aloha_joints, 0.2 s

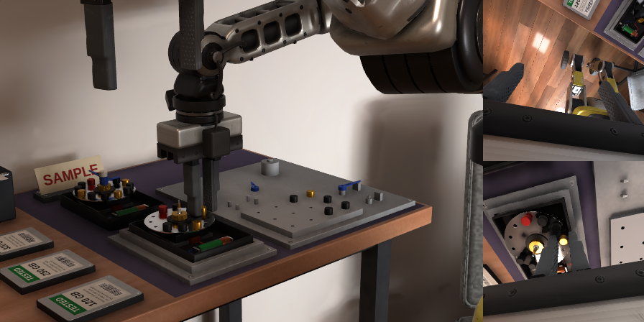R joints 87 10 -101 83 -91 79 88, 446 8 899, -1 0 -100, -25 -97 1, 17. L joints -8 122 33 125 -51 89 -134, 298 271 1142, 0 0 -100, 0 -100 0, 110. Torso joints 429. Base. Camera -190 824 1266, 55 -79 -28, -82 -57 -1
[-0.133, 2.125, 0.570, 2.190, -0.895, 1.547, -2.332, 1.00, 1.521, 0.177, -1.755, 1.447, -1.592, 1.379, 1.530, 0.15, 0.429, 0.000, 0.000, 0.000]

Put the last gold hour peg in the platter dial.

[-0.133, 2.125, 0.570, 2.190, -0.895, 1.547, -2.332, 1.00, 1.537, 0.187, -1.745, 1.462, -1.581, 1.393, 1.532, 0.15, 0.429, 0.000, 0.000, 0.000]
